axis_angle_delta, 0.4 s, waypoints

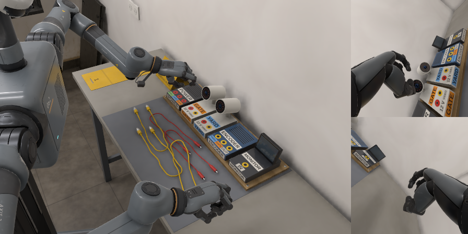R 546 -279 192, 56 -13 -82, 79 36 49, 12, tips 17 27 108, 26 66 109, 6 44 75, -13 40 67. L 545 284 190, 57 13 -81, -80 34 -50, 12, tips 17 -27 107, 26 -66 109, 6 -44 75, -13 -40 66. Base. Camera 361 -744 927, 10 75 -65, 99 -12 1

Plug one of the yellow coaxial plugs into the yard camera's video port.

right position: -0.1 -0.1 0.0; gripper: 1.2; thumb: 0.0 0.0 0.0; index: 0.0 0.0 0.0; middle: 0.0 0.0 0.1; ring: 0.0 0.0 0.1
left position: 0.0 -0.1 0.0; rotation: 0.80 -0.46 0.38 0.1; gripper: 1.2; thumb: 0.0 0.0 0.0; index: 0.0 0.0 0.0; middle: 0.0 0.0 0.0; ring: 0.0 0.0 0.0
base: 0.0 0.0 7.6
